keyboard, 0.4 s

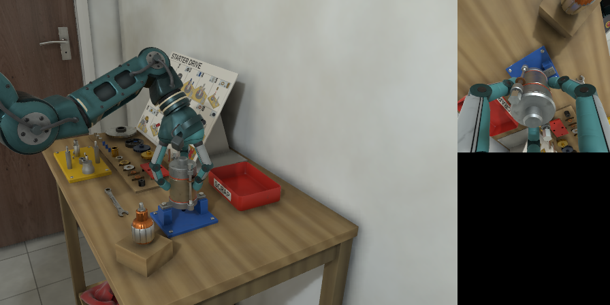R -90 395 780, 0 100 0, -88 0 48, 56, tips 0 -36 153, 32 18 152, -32 18 152. Base. Camera 494, 1 39 92, 100 -2 0

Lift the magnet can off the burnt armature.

> x19 thumb 0 17 -8 index -23 -13 -12 middle 23 -13 -12
